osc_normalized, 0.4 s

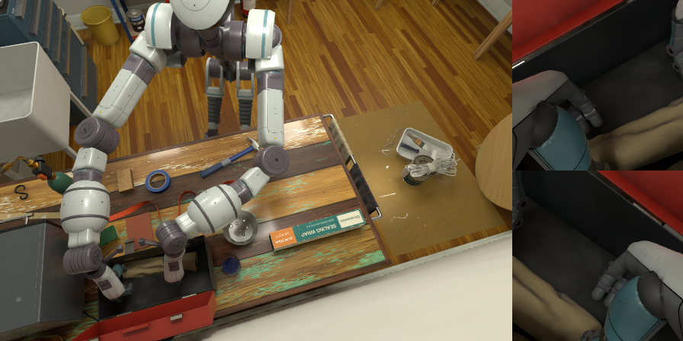R 979 -253 45, -28 -10 -96, 88 36 -30, 46, tips 21 25 153, 30 91 155, 6 91 154. L 914 -76 48, -22 -23 -95, -92 -26 28, 56, tips 21 -20 153, 30 -96 155, 6 -96 154. Base. Camera 1029 258 1192, -44 -4 -90, -10 100 0

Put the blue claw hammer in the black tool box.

[0.031, 0.017, 0.203, 0.000, 0.000, 0.000, 0.23, 0.000, 0.000, 0.000, 0.000, 0.000, 0.000, 0.000, 0.000, 0.000, 0.030, 0.013, 0.203, 0.000, 0.000, 0.000, 0.06, 0.000, 0.000, 0.000, 0.000, 0.000, 0.000, 0.000, 0.000, 0.000, 0.000, 0.000, 0.000]
